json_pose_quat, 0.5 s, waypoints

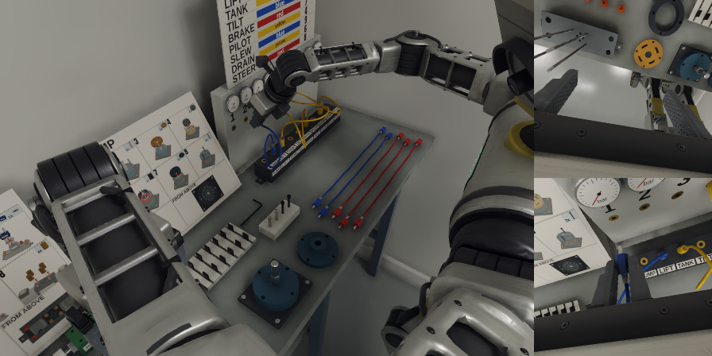R 613 -136 212, 54 -5 -84, -14 -99 -3, 15. L 386 406 317, 0 0 -100, 0 -100 0, 110. Base. Camera 117 502 735, 45 -60 -67, -82 -57 -4
{"right": {"position": [0.613, -0.136, 0.212], "rotation": [0.007, 0.957, -0.070, 0.283], "gripper": 0.015}, "left": {"position": [0.386, 0.406, 0.317], "rotation": [0.000, -1.000, 0.000, 0.000], "gripper": 0.110}, "base": [0.000, 0.000, 0.000]}

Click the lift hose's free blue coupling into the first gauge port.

{"right": {"position": [0.660, -0.138, 0.162], "rotation": [0.008, 0.941, -0.019, 0.337], "gripper": 0.000}, "left": {"position": [0.387, 0.406, 0.317]}}
